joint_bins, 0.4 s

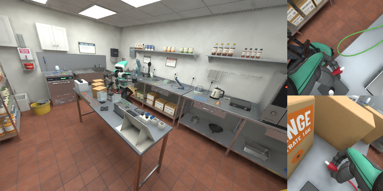R joints 92 -6 -98 80 -113 107 -18, 454 98 886, 14 17 -97, 30 -95 -13, 16, tips 14 29 124, 24 62 125, 6 59 125, -10 41 57, -22 41 52. L joints 127 82 -123 134 -94 91 44, 373 311 936, 59 3 -80, 80 -18 58, 16, tips 15 -31 125, 24 -62 126, 7 -62 124, -10 -43 56, -22 -42 51. Torso joints 244. Base. Camera 1372 1922 1679, -68 -62 -38, -70 71 9

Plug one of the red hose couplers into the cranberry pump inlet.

142 147 138 163 150 132 145 5 128 128 128 128 128 128 128 128 128 128 129 128 128 129 127 139 131 141 131 145 160 76 3 129 126 127 128 128 128 128 130 127 128 128 128 128 128 128 127 128 128 128
